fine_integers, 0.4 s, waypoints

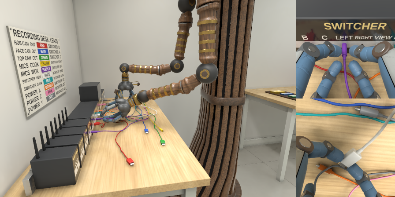R 567 -241 43, 0 0 -100, 46 89 0, 17, tips 0 -18 162, 120 0 175, 0 18 162, -118 0 176. L 646 136 55, 90 18 -40, 42 -64 65, 26, tips 0 23 179, 23 0 179, 0 -23 178, -22 0 179. Base. Camera 303 1178 436, 6 -97 -25, -100 -5 -3
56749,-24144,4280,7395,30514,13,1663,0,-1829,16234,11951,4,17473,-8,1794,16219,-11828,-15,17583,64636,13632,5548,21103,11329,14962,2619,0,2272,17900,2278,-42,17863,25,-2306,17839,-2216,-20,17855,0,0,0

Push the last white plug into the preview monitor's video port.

56715,-23890,4549,7321,30508,311,224,0,-1476,16006,11629,3,17711,-5,1154,15853,-11567,-15,17685,64241,13566,5844,21195,11362,14880,2849,0,2528,17900,2521,-46,17863,25,-2563,17838,-2523,-20,17854,-2,1,1
